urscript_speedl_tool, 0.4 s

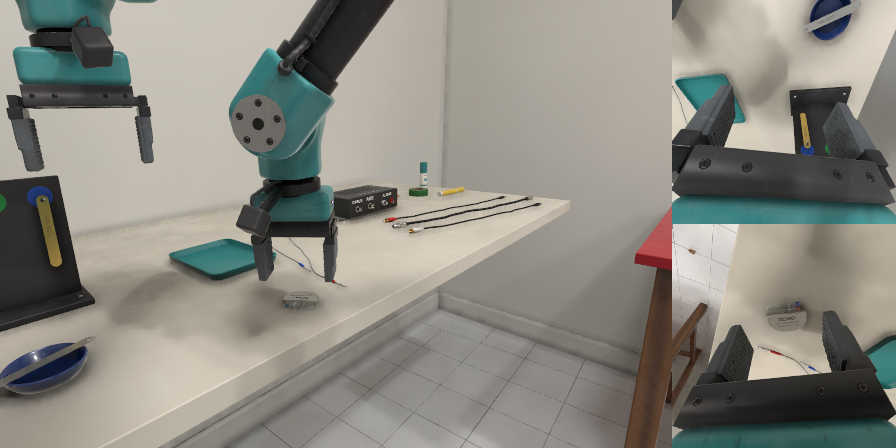R -56 180 479, 0 100 6, -99 0 12, 74. L -266 25 432, 0 100 0, -87 0 -49, 94. Camera 237, -1 25 97, 100 3 0

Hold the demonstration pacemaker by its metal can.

speedl(in_tool([-0.047, 0.003, 0.058, 0.00, 0.00, 0.07]), a=5) # right
rq_move(65) # right
speedl(in_tool([0.000, 0.000, 0.000, 0.00, 0.00, 0.00]), a=5) # left
rq_move(0) # left
